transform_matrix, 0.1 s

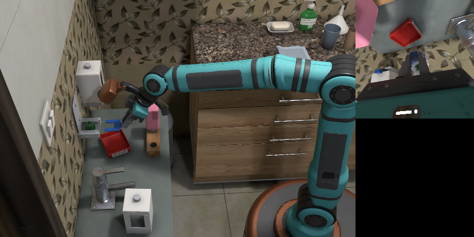R 783 7 162, 53 16 -83, -28 96 0, 19. Camera 365 931 1202, 17 -68 -72, -97 -24 0
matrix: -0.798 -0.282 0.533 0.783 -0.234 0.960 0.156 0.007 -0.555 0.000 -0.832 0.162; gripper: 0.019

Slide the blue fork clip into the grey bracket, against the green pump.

matrix: -0.795 -0.284 0.536 0.793 -0.237 0.959 0.157 0.009 -0.559 -0.003 -0.829 0.159; gripper: 0.000
